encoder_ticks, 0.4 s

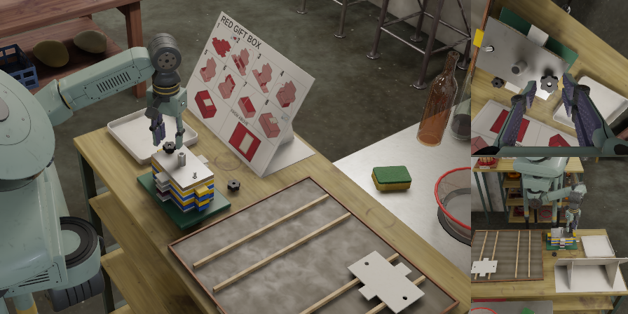R joints -104 110 65 98 65 110 128, 508 345 146, 0 0 -100, -75 66 0, 43. Torso joints 557. Base. Camera 275 -860 1126, 24 72 -65, 95 -30 3
859,3298,2784,3169,2787,3302,3510,43,557,0,0,2048

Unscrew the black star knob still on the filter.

854,3281,2794,3194,2800,3286,3501,43,557,0,0,2048
